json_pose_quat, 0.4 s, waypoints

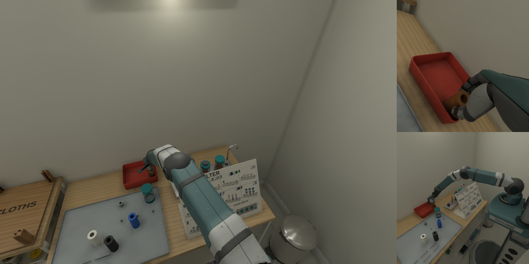R 769 203 89, -2 -1 -100, 96 26 -2, 30, tips 15 24 124, 22 70 125, 4 69 125. Base. Camera 22 146 940, 74 -25 -62, -32 -95 0
{"arm": {"position": [0.769, 0.203, 0.089], "rotation": [0.005, -0.606, -0.795, 0.012], "gripper": 0.030, "thumb": [0.015, 0.024, 0.124], "index": [0.022, 0.070, 0.125], "middle": [0.004, 0.069, 0.125]}, "base": [0.000, 0.000, 0.000]}

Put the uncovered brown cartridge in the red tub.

{"arm": {"position": [0.769, 0.203, 0.082], "gripper": 0.015, "thumb": [0.016, 0.036, 0.122], "index": [0.021, 0.062, 0.123], "middle": [0.005, 0.067, 0.125]}}
